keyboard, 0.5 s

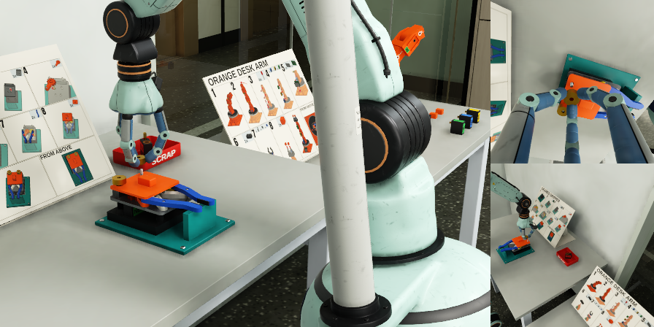R -192 482 1307, 1 100 1, 68 0 -73, 19, tips 0 -18 146, 15 8 146, -15 8 146. Base. Camera 1443, 0 35 94, 100 -1 0

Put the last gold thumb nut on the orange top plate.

> d3 f15 w9 i1 j2 x15
